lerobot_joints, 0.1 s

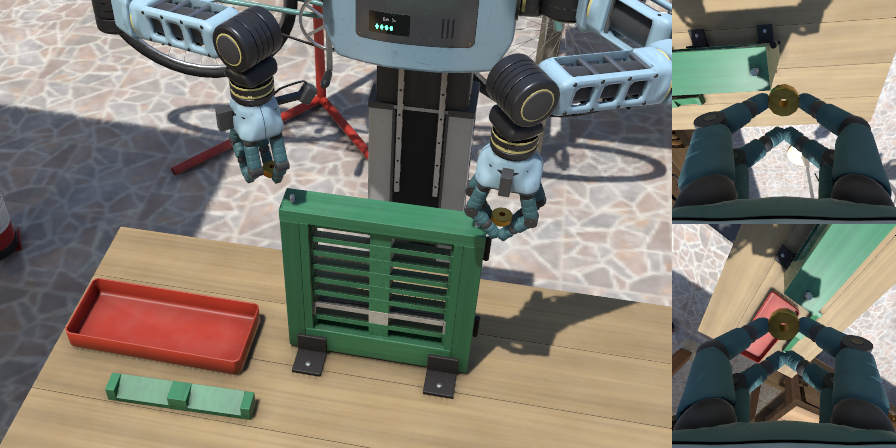R joints 95 49 -81 110 -83 101 -154, 440 -177 1133, 0 0 -100, 81 59 0, 23, tips 19 -20 130, 19 19 131, -19 7 127, -19 -5 127. L joints 96 44 -83 98 -84 100 141, 483 174 1130, 0 -1 -100, 7 100 -1, 23, tips 19 19 131, 19 -20 131, -19 -5 127, -19 6 127. Torso joints 781. Base. Camera 1393 150 1987, -70 -16 -69, -21 98 -2
{"right_j1.pos": 95.2, "right_j2.pos": 49.3, "right_j3.pos": -80.8, "right_j4.pos": 109.9, "right_j5.pos": -82.6, "right_j6.pos": 100.9, "right_j7.pos": -154.4, "right_grip.pos": 21, "right_thumb_x.pos": 18.8, "right_thumb_y.pos": -19.6, "right_thumb_z.pos": 130.5, "right_index_x.pos": 18.6, "right_index_y.pos": 19.5, "right_index_z.pos": 131.1, "right_middle_x.pos": -18.6, "right_middle_y.pos": 6.6, "right_middle_z.pos": 127.1, "right_ring_x.pos": -18.6, "right_ring_y.pos": -4.7, "right_ring_z.pos": 126.6, "left_j1.pos": 96.2, "left_j2.pos": 43.6, "left_j3.pos": -83.5, "left_j4.pos": 98.2, "left_j5.pos": -83.8, "left_j6.pos": 99.6, "left_j7.pos": 141.3, "left_grip.pos": 21, "left_thumb_x.pos": 18.9, "left_thumb_y.pos": 19.3, "left_thumb_z.pos": 131.0, "left_index_x.pos": 18.6, "left_index_y.pos": -20.0, "left_index_z.pos": 130.9, "left_middle_x.pos": -18.6, "left_middle_y.pos": -5.3, "left_middle_z.pos": 126.8, "left_ring_x.pos": -18.6, "left_ring_y.pos": 6.1, "left_ring_z.pos": 127.1, "t1.pos": 781.1, "forward.pos": 0.0, "left.pos": 0.0, "turn_left.pos": 0.0}

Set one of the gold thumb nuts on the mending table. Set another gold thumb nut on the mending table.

{"right_j1.pos": 94.9, "right_j2.pos": 67.2, "right_j3.pos": -79.0, "right_j4.pos": 120.1, "right_j5.pos": -80.7, "right_j6.pos": 102.3, "right_j7.pos": -142.3, "right_grip.pos": 8, "right_thumb_x.pos": 18.8, "right_thumb_y.pos": -4.4, "right_thumb_z.pos": 124.8, "right_index_x.pos": 18.6, "right_index_y.pos": -4.8, "right_index_z.pos": 120.4, "right_middle_x.pos": -18.6, "right_middle_y.pos": -3.2, "right_middle_z.pos": 122.5, "right_ring_x.pos": -18.6, "right_ring_y.pos": 5.1, "right_ring_z.pos": 120.9, "left_j1.pos": 92.9, "left_j2.pos": 46.5, "left_j3.pos": -84.9, "left_j4.pos": 90.1, "left_j5.pos": -88.3, "left_j6.pos": 97.0, "left_j7.pos": 107.2, "left_grip.pos": 8, "left_thumb_x.pos": 19.0, "left_thumb_y.pos": 3.2, "left_thumb_z.pos": 125.3, "left_index_x.pos": 18.6, "left_index_y.pos": 3.9, "left_index_z.pos": 120.8, "left_middle_x.pos": -18.6, "left_middle_y.pos": 5.1, "left_middle_z.pos": 121.6, "left_ring_x.pos": -18.6, "left_ring_y.pos": -3.6, "left_ring_z.pos": 122.5, "t1.pos": 781.0, "forward.pos": 0.0, "left.pos": 0.0, "turn_left.pos": 0.0}
